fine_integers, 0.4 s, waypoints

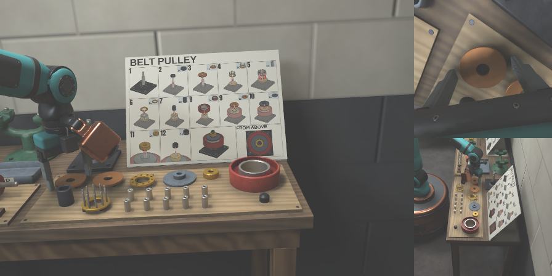R 578 163 20, 0 0 -100, 100 -5 0, 86. Camera 195 -633 418, 69 63 -36, 66 -75 -5
57792,16321,1978,22734,21667,-73,8592

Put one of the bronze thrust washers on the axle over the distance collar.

57757,16349,2018,22712,21647,6,5915
